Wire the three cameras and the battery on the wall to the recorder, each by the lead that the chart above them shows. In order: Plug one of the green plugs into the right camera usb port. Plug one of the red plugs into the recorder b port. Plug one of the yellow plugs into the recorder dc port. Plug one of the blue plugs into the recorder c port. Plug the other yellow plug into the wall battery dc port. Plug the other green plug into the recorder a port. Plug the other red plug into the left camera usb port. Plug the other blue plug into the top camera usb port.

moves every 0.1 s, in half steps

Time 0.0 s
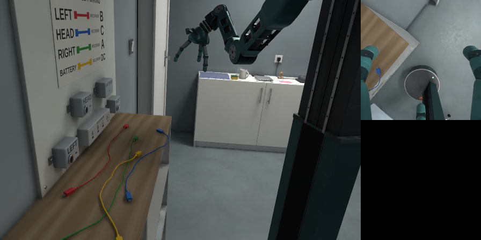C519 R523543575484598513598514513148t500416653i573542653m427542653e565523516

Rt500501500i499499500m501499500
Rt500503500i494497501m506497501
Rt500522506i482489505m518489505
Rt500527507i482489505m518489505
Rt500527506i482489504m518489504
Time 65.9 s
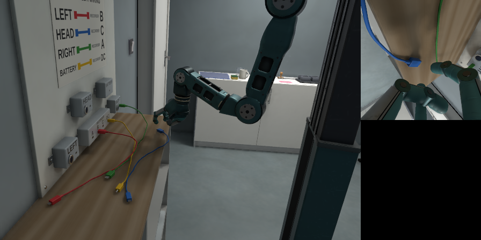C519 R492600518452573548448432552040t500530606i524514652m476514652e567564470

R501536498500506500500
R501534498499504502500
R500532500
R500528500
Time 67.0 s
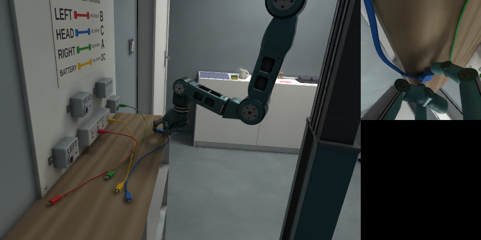C519 R492609518453573549450432553040t500530606i524514652m476514652e568564469

hold
Ri491495500m509495500
R503500499i488493497m512493497
Ri485492494m515492494
Ri484491491m516491491
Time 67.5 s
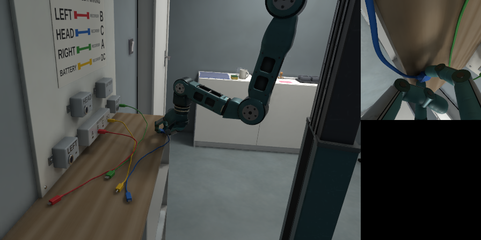C519 R492609518453573549450432553026t500530606i515508650m484509650e569564469

R500502500i485491491m515491491
Ri485491491m515491491
Ri485491491
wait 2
R500478500503500505500
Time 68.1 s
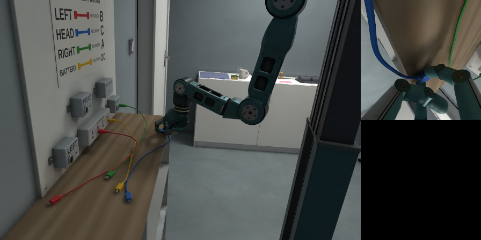C519 R492609517453573549450432553025t500530606i514508649m485509650e569564469

R500452500507496511500
R499426497512486516500
R494416494512478516500
R474418483510472514500
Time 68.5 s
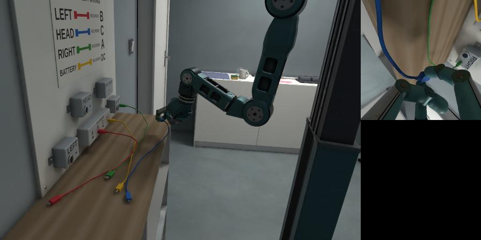C519 R491594516440564548453423543025t500530606i514508649m485509650e572565467

R450428472510468509500
R429454459507466504500
R417478451504466501500
R412494447501468496500
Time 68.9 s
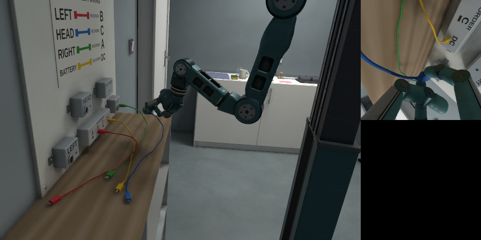C519 R476586507429561535446420528025t500530606i514508649m485509650e565564470

R412498445500468494500
R414502448499468491500
R413510451499468489500
R414524460498468487500
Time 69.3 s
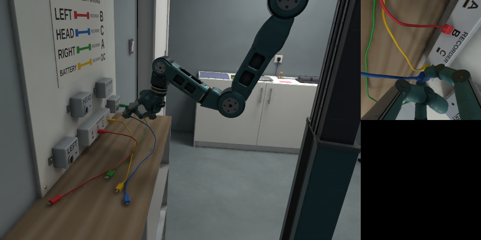C519 R458587496427566519436425515025t500530606i514508649m485509650e550560472

R421538471497470484500
R440542485496478486500
R461538496497486489500
R483524501
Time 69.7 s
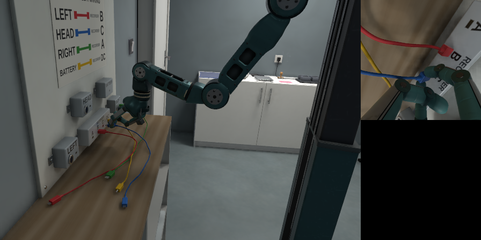C519 R447596493432573507428431506025t500530606i514508649m485509650e537554474

R496508501499498497500
hold
hold
hold
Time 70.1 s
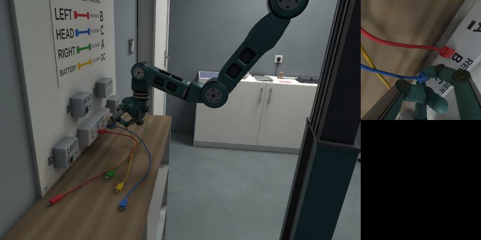C519 R447596493432573507427432506025t500530606i514508649m485509650e536553475

hold
hold
hold
hold
R494500500501500503500
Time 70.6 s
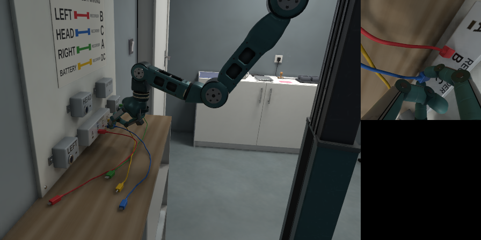C519 R447596493432573507427431506025t500530606i514508649m485509650e536553475

R487500502501498504500
R485500502501498504500
R489500501
R489500501
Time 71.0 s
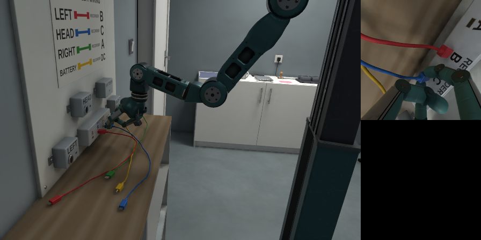C519 R444596493430571506429430506025t500530606i513508649m485509650e535553475

R487500500
R489500501
hold
hold
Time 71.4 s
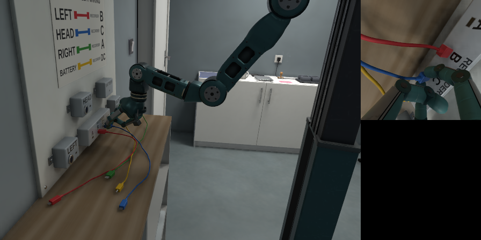C519 R444596493430571506429430506025t500530606i513508649m485509649e534552475

hold
R487500500
R481500500
R479500502
R476502503
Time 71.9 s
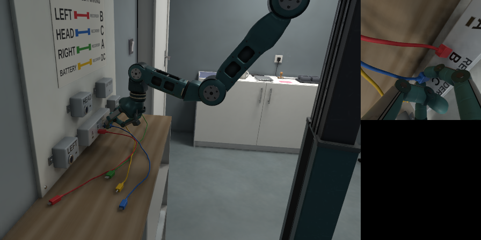C519 R443596493430572506429430506025t500530606i513508649m485509649e533551475

R472502502
R470500503
hold
R479502502t500499499
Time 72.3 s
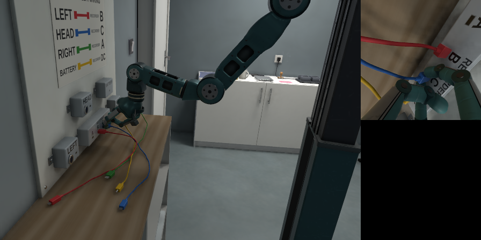C519 R442596493431572506429430506025t500530606i513508648m485509649e532550475

Rt500499498
hold
hold
R485500502
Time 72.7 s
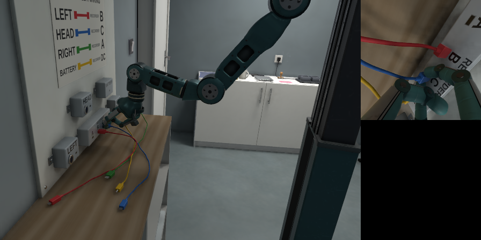C519 R442596493430572506429430506024t500529604i513508648m485509649e532550475

R491500501
R497500501
R502500501
hold
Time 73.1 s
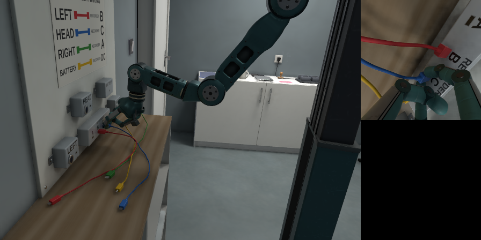C519 R442596493430571506429430505024t500529605i513508649m485509649e533551475

hold
hold
Rt500500499i507504498m493504498
hold
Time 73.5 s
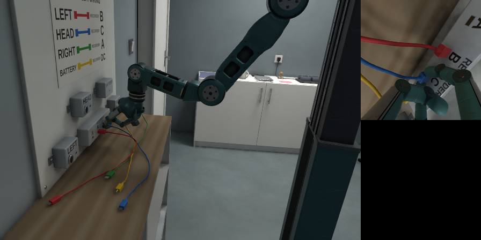C519 R442596493430571506429430505027t500529604i515509648m483510648e533551475

R499500502t500500501i507504498m493504498
Ri509505499m491505500
Rt500500502i507504503m495503503
R501500498t500501502i503502504m499501504
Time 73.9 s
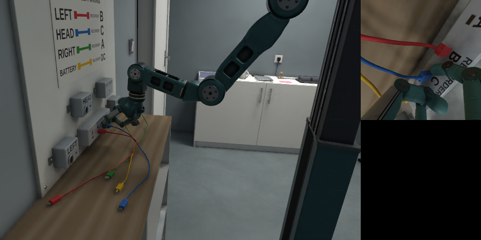C519 R442596494430571506429430505041t500529605i525514648m474515649e533551475

Ri498499503m502499503
Ri498499503m502499503
hold
hold
Ri500500501
